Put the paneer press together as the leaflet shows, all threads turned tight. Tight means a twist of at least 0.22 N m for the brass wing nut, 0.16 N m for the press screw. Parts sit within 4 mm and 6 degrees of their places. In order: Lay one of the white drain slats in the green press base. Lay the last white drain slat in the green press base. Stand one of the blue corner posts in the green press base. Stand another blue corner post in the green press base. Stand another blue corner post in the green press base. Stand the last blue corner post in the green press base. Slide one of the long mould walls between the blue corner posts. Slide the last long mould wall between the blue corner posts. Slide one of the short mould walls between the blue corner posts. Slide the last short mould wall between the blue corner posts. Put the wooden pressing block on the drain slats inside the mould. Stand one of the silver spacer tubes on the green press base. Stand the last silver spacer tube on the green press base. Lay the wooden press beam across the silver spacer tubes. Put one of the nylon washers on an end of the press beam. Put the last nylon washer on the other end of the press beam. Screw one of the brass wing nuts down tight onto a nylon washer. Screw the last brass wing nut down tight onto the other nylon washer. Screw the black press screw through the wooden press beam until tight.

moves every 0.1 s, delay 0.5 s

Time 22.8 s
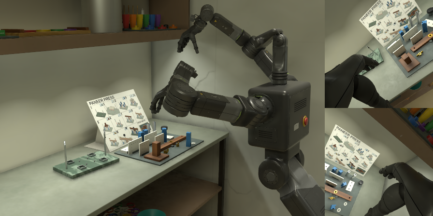C514 R534540740500600500422500563096t515488623i521606624m504606625r487607622l472604602e619535728 L505601646500600500577500437096t515512623i521394624m504394625r487393622l472396602e516564552

R502487501500500500500e500487500 Le500490499
R502488501e499489499 Le500492499
R502491500e499492499
R502492500e499494499
R502495500e499496500 L502497500
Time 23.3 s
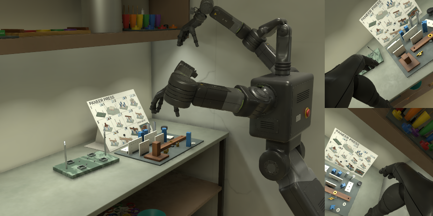C514 R534532740500600500422500563096t515488623i521606624m504606625r487607622l472604602e619526727 L505601646500600500577500437096t515512623i521394624m504394625r487393622l472396602e516557551

hold
hold
hold
hold
L501498500
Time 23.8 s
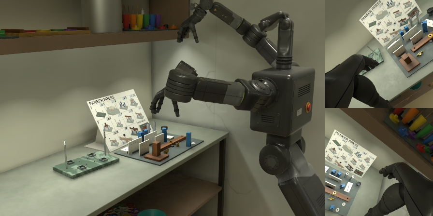C514 R534527741500600500422500563096t515488623i521606624m504606625r487607622l472604602e619521727 L505601646500600500577500437096t515512623i521394624m504394625r487393622l472396602e516553551

Lr500503501
Li501500500m501500500r500525500l501510505
R502498500 Li502500500m502500500r501555484l504540505
Li502500500r502558458l507562483
Lr502536447l506550456
Ll503522457
Ll500501478
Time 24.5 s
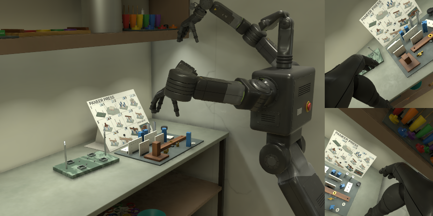C514 R534527741500600500422500563096t515488623i521606624m504606625r487607622l472604602e619521727 L505601646500600500577500437096t515512623i521394624m504394625r487394622l472396602e516553551

Lr500500496l501500494
Ll501500498 B500500499
B501503493
Ll500500498 B504509482
Ll500500498 B507516468
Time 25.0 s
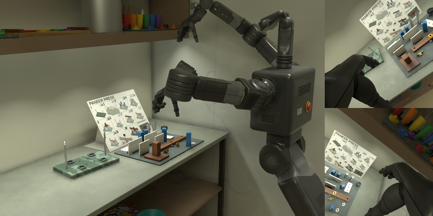C514 R534527741500600500422500563096t515488623i521606624m504606625r487607622l472604602e619521727 L505601646500600500577500437096t515512623i523394624m506394625r490460570l479462569e516553551

L499500499 B510522455
Ll500500499 B512527445
B515531435
B516534428
B518536422
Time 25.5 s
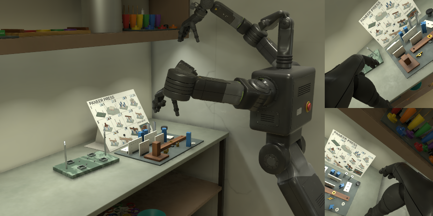C514 R536526742500600500424500565096t515488623i521606624m504606625r487607622l472604602e620521726 L505600648500600500576500435096t515512623i523394624m506394625r490460566l479461562e514553553

B518537420
B519538419
B519538419
B518536424
R502499500 B516533430
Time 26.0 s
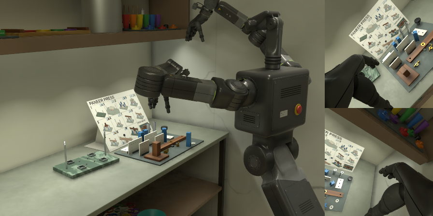C514 R546526751500600500438500579096t515488623i521606624m504606625r487607622l472604602e626521719 L497601665500600500561500421096t515512623i523394624m506394625r490460566l478461560e486553571

B514530438
B512525447
B509520458
B506514470
B503508483
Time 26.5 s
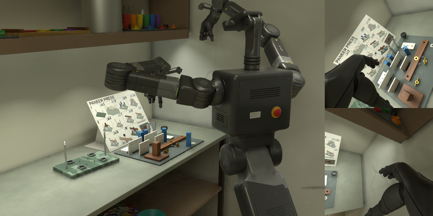C514 R563526762500600500463500593096t515488623i521606624m504606625r487607622l472604602e631521708 L492601693501600500536500407096t515512623i523394624m506394625r490460566l478461560e456553605

hold
hold
hold
hold
hold
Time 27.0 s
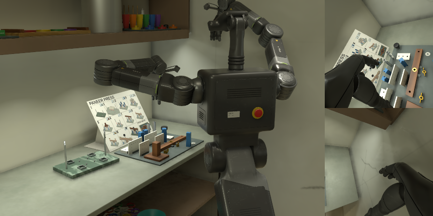C514 R575527766500600500480500598096t515488623i521606624m504606625r487607622l472604602e634521701 L493601711500600500519499402096t515512623i523394624m506394625r490460566l478461560e442552631

L501505507500503500500t500498501i500505501m500502500
L504511514500506500500t500493501i500511501m500508500
L507519525500510500500t500489501i501514501m500512500
L509525533500513500500t500488501i501512500m500512500
L510533542500517500500t500488500i500511500m500512500
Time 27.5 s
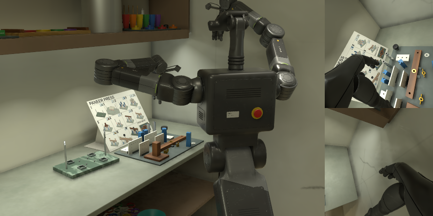C514 R577526765500600500481500598096t515488623i521606624m504606625r487607622l472604602e633521700 L494600711500600500518500402096t515512623i523394624m506394625r490460566l478461560e441553632

L511538548501520500500t500488500i500504500m500512500e514507535
L511542551501521500500t500495500i500504500m500505500
L512541552501521500500t500496500m500504500
R502498498 L512541552501521500500t500494500i500504500r500500499l501499499
L511539551502520500500t500499500i500501500r501500500
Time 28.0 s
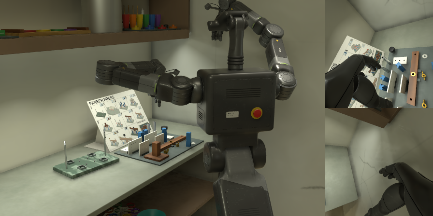C514 R576526765500600500481500598096t515488623i521606624m504606625r487607622l472604602e633521700 L495607720500600499507499400078t515501624i524410626m506406625r490460566l478461560e443554638

L510535546502518500500t500496500i500503500m500503500
L509530539501516500500t500501500i500499500m501500500
L507522529501512500500i500499500
L505515519501508500500m500499500r499500500
L503507510501504500500
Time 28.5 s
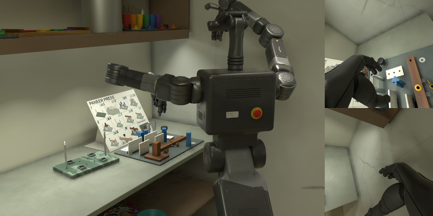C514 R576526766500600500481500598096t515488623i521606624m504606625r487607622l472604602e633521700 L499628745500600498473499404058t515490625i524417626m506417625r490460566l479461560e451560658

hold
hold
hold
hold
hold
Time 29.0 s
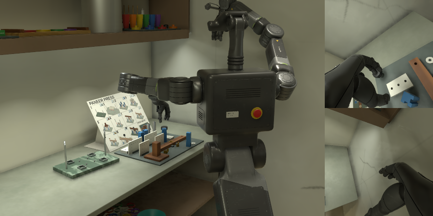C514 R577526766500600500481500598096t515488623i521606624m504606625r487607622l472604602e633521700 L501642763500600499451499413056t515489625i524417626m507417625r490460566l479460559e462573672

hold
L501497498
L502497498
hold
L501499499
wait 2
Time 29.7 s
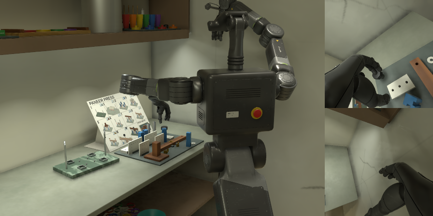C514 R577526766500600500481500598096t515488623i521606624m504606625r487607622l472604602e633521700 L501642764500600500449500414057t515489625i524417626m506417625r490460566l479460559e463574673

L501508499
L501519499e504509502
L501532499e507516504
L500539499e509521505
L500542499e510525504
L500537499e510523503
L501528499
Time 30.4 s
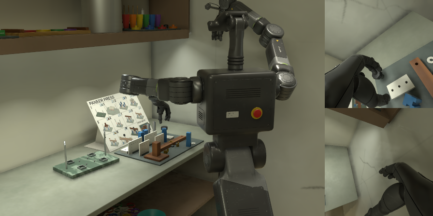C514 R577526765500600500481500598096t515488623i521606624m504606625r487607622l472604602e633521700 L502644764500600500449500414057t515489625i524417626m506417625r490460566l479460559e463574673

L501520499t500497500i500503500m500503500
L501511499t500492500i500508500m500508500
L501504499t500488500i500512500m500512500
L500499499t500489500i500511500m500511500
Lt500497499i500501499m500501499
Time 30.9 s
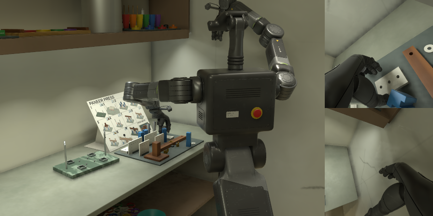C514 R577526766500600500481500598096t515488623i521606624m504606625r487607622l472604602e633521700 L501663764500600499449499414057t515489625i524417626m506417625r490460566l479460559e467584675

Lt501488498i499502499m500502498r500500497l500500498
Lt501481496i499505498m500505497
Li499508499m500507498r500500497l501500497
L501493499t501482496i499511498m500511497r500500497
L501483499l501500498
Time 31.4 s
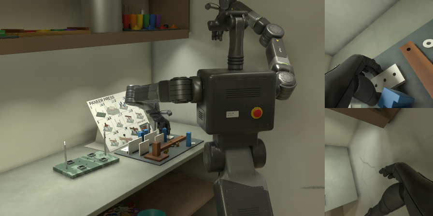C514 R577526766500600500481500598096t515488623i521606624m504606625r487607622l472604602e633521700 L502667764500600500449500414042t515483625i524426626m506426626r490460566l479460559e468588675

L500468499r500500497l500500498
L499454497l500500498e488472496
L495441493500501500500m499510498r500499497l500500498e483465492
L488435487e477464483
L479433480500501500500r500499498l500499498e472467475
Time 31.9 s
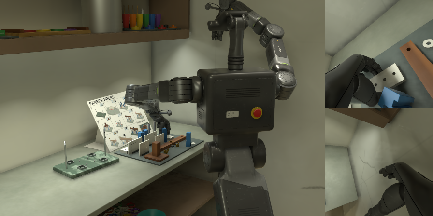C514 R577526766500600500481500598096t515488623i521606624m504606625r487607622l472604602e633521700 L502666764500600500449500414041t515481624i524425625m506425625r490460562l479460556e468587675

L471436473500502500500e469470467
L464443466
L458450461499503499500t501481496r500499499l500499499
L454457457499503499500
L451464455499504500500
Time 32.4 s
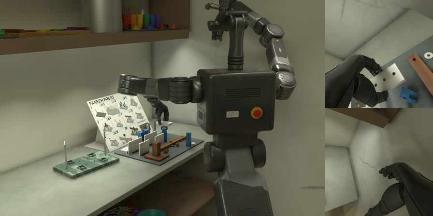C514 R577526766500600500481500598096t515488623i521606624m504606625r487607622l472604602e633521700 L498641760500600500449500414041t515481624i524425625m506425625r490460558l479460553e461574671

L449471453499503500500r499499499
L447476451499503500500e480501447
L446484450499503500500e484503449
L445489449500504500500e488504450
L445495449500504500500
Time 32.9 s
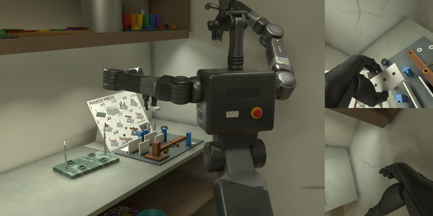C514 R576526765500600500481500598096t515488623i521606624m504606625r487607622l472604602e633521700 L480617742500600501445501416041t515481624i524425625m506425625r490459557l478458551e446564651

L445501449499504500500
L446508450499504500500
R502499499 L446515451499503500500
L448521452500503500500
L451529454499503500500
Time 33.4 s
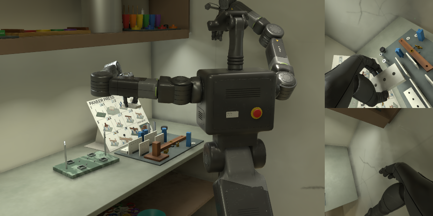C514 R576526765500600500481500598096t515488623i521606624m504606625r487607622l472604602e633521700 L455608717500600501441501419041t515481624i524425625m506425625r489458556l478458551e438564625

L454538457499503500500
L458546461499503501500
L464553467500502501500
L471560473500502501500
L480561481
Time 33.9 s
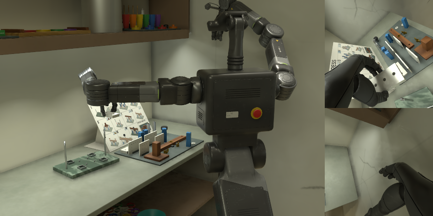C514 R576526765500600500481500598096t515488623i521606624m504606625r487607622l472604602e633521700 L430615692501600501436501423041t515481624i524425625m506425625r489458556l478458551e438569605

L487558487
L493547493
L498535496
L500522499
L501509499
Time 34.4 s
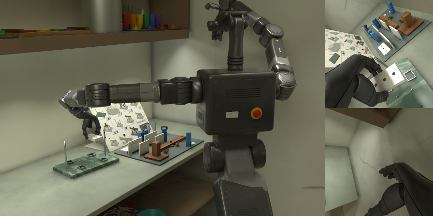C514 R576526765500600500481500598096t515488623i521606624m504606625r487607622l472604602e633521700 L412640675501600500433500425041t515481624i524426625m506425625r489458556l478458551e438571601

hold
hold
hold
hold
hold
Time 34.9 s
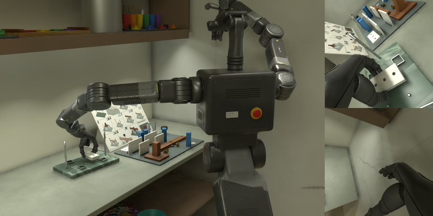C514 R576526765500600500481500598096t515488623i521606624m504606625r487607622l472604602e633521700 L409660672500600500433500426041t515481624i524426625m506425625r489458556l478458551e438574609

L502498500
hold
L502498500
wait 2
L502499499
L503500498
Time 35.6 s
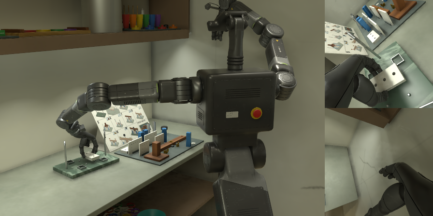C514 R576526765500600500481500598096t515488623i521606624m504606625r487607622l472604602e633521700 L409660672500600500433500426041t515481624i524426625m506425625r489458556l478458551e438574609

L503501497
L502503497
L501504499
L501505500
L501505500
L501505499500501500500
hold
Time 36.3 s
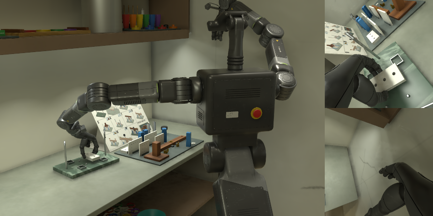C514 R576526765500600500481500598096t515488623i521606624m504606625r487607622l472604602e633521700 L410660672500600500433500425041t515481624i524426625m506425625r489458556l478458551e438574609

hold
hold
Lt500489498i500505499m500505498
L501498499t500499500i500501500m500501500
Lt500501500i500499500m500499500
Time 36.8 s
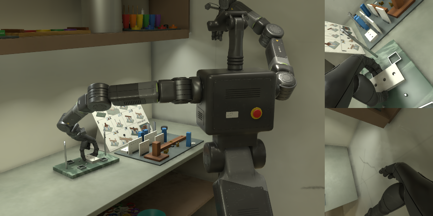C514 R576526765500600500481500598096t515488623i521606624m504606625r487607622l472604602e633521700 L410664672500600500433500426041t515481624i524426625m506425625r489458556l478458551e438575611

Lt500501500i500498500m500499500
L501498500t500501500i500498500m500498500
Lt500502500i500497500m500497500
Lt500505500i500495500m500495500r500502502l500501501
L502497500r500502506l500500503
L502489499l500501503
L501477499m500499500l501503504
L501462500t500506500i500494500m500494500r501500502l501502504
L502451501t500511500i500488500m500488500r501500502l501501503
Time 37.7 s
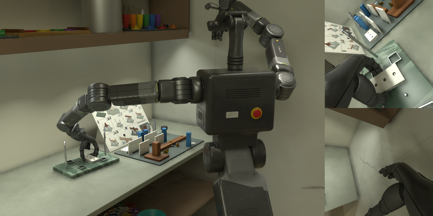C514 R576526765500600500481500598096t515488623i521606624m504606625r487607622l472604602e633521700 L410663672500600500433500426048t515485624i524422625m506422625r489458556l478458551e438575611

L505439502t500516500i500486500m500484500r500500502
L508431504500499500500t500517499i500484500m500483500r500500502l501500502
L516433511501498501500r500500502
L526441519502497502500i500495499r500500502l500500501
L540461531503496503500
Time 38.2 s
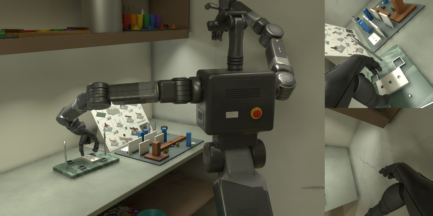C514 R576526765500600500481500598096t515488623i521606624m504606625r487607622l472604602e633521700 L410654672500600500433500426061t515491624i524415625m506415625r490460563l478461557e438573607

L550481541503495504500
L557498547504494504500
L558505547504494504500
L556516544504494504500
L552527541504494504500
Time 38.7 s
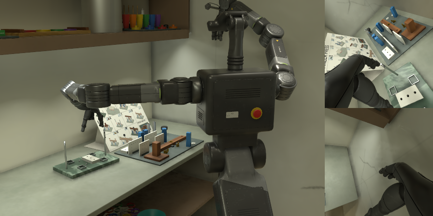C514 R577526765500600500481500598096t515488623i521606624m504606625r487607622l472604602e633521700 L416624678498600502435500424096t515511623i524399626m506396625r490460566l479461559e439570597

L543536533504495503500e498503529
L533538525503497502500e499502527
L524533517502498502500e499501523
L516525511
L508513505501499501500
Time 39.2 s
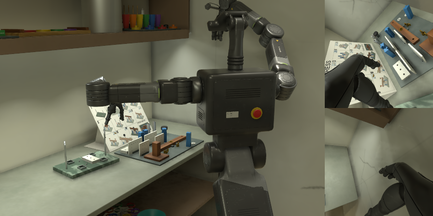C514 R577526765500600500481500598096t515488623i521606624m504606625r487607622l472604602e633521700 L441626701489599506443499418096t515511623i524400626m506396625r490460566l479461559e438570602

hold
L502500499
hold
hold
L504500497
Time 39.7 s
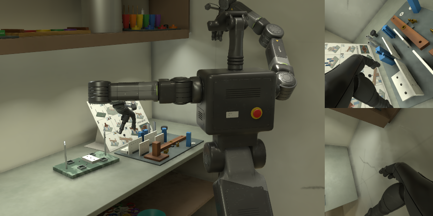C514 R576527766500600500481500598096t515488623i521606624m504606625r487607622l472604602e633521700 L454641713486599509446500416096t515511623i524400626m506396625r490460566l479461559e437571615

L507502495
L506510495
L503518497
L501530499
L501538500
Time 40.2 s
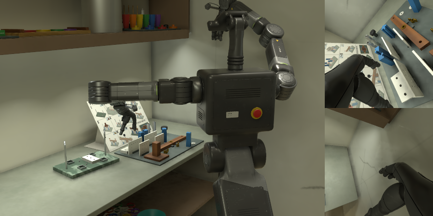C514 R577526765500600500481500598096t515488623i521606624m504606625r487607622l472604602e633521700 L454642713485599509447500415096t515511623i524400626m506396625r490460566l479461559e437572616

L501540500
L501536499
L501528499
L501519499t500495501i500498499m500502500
L501510499t500489501i500504499m500508500
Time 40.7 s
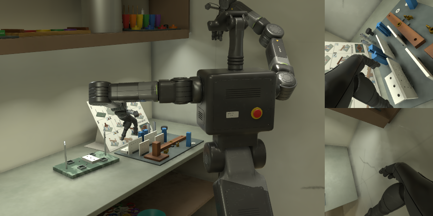C514 R577526765500600500481500598096t515488623i521606624m504606625r487607622l472604602e633521700 L456651712485599509447500415096t515511623i524400626m506396625r490460566l479461559e437573617

L501504499t500486501i500507499m500512500
Lt500489500i500507499m500512500
Lt500498501i500498500m500499500
Lt501491502i500501502m500501500r500499498l500499498
Lt501482502i499505502m500505500r500500497l501500497
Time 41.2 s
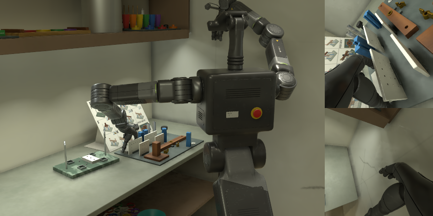C514 R576526765500600500481500598096t515488623i521606624m504606625r487607622l472604602e633521700 L456666712486599509447500415093t515508624i524401627m506397625r490460566l479461559e438577623

Lt501482501i499509502m500508500r500500497l501499497
L501494499i499510501m500509500r500500497l501499497
L501485499r500500497
L500471499r500500497l500500498
L499459498500498500500r500500497l500500498
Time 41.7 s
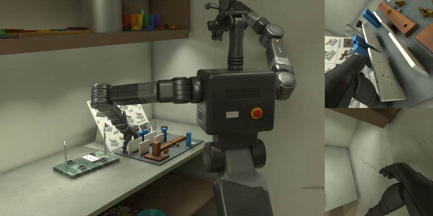C514 R577526765500600500481500598096t515488623i521606624m504606625r487607622l472604602e633521700 L456667712485599509447500415083t515501625i524402626m506403625r490459565l478461558e438578623

L495447494500495500500
L490440489500491500500r500499497l500499498
L483438483500486500500
L475440476500480500500
L467449469500474500500r499499499l500499499
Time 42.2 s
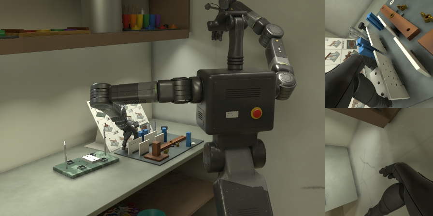C514 R576526766500600500481500598096t515488623i521606624m504606625r487607622l472604602e633521700 L455660711485599509447500415081t515500625i523404626m506404625r490460560l479460554e438576621

L461462465500470500500
Re499499500 L458475463500467500500e508503458
L457487462500466500500r500498499
L457499462500466500500
L457509461499466500500
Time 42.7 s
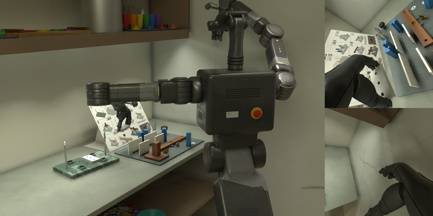C514 R577526765500600500481500598096t515488623i521606624m504606625r487607622l472604602e633521700 L447632703484598506467500406081t515500625i523404626m506404625r490459557l479459552e438571605

L457519462499466500500
L458529463500467500500e506502483
Re497501500 L461539466500470501500e504504490
L467548470500474501500
L475549478500480500500
